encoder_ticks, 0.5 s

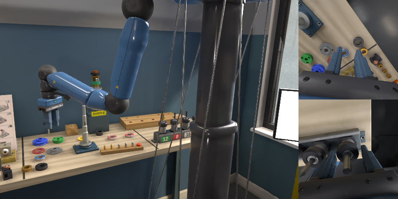R joints 39 -6 109 0 -103 143, 326 -413 113, 0 0 -100, -2 -100 0, 58. L joints 45 7 107 0 -115 -9, 351 490 190, 0 -1 -100, -59 81 0, 30. Torso joints 826. Base. Camera -703 635 548, 83 -50 -24, -51 -86 2
2488,1978,3283,2048,882,3670,58,2565,2131,3269,2050,741,1944,30,826,0,0,2048

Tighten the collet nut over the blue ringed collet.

2469,2018,3386,2048,742,3636,94,2564,2132,3268,2050,741,1944,30,826,0,0,2048
